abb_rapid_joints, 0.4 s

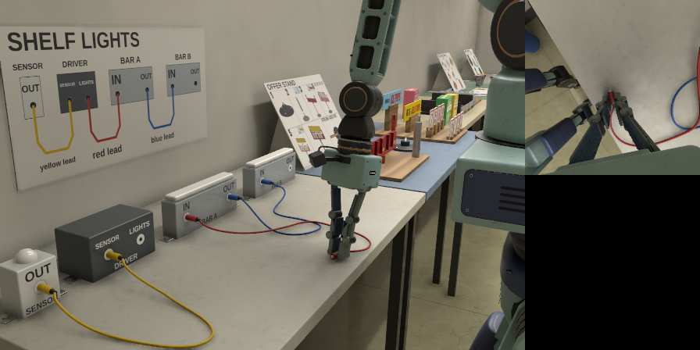R joints 39 48 16 133 -29 4 -74, 339 -82 802, 4 17 -98, 97 -26 -1, 11. Torso joints 429. Base. Camera -6 778 1200, 50 -83 -27, -86 -52 0
MoveAbsJ [38.8,48.0,15.6,132.6,-28.6,3.6,-74.3], vmax, fine, tool0;
g_MoveTo 11.0;
Set_torso [429.3];
Set_base [0.0,0.0,0.0];

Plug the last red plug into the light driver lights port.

MoveAbsJ [38.0,41.0,19.9,133.7,-21.8,7.7,-67.3], vmax, fine, tool0;
g_MoveTo 0.0;
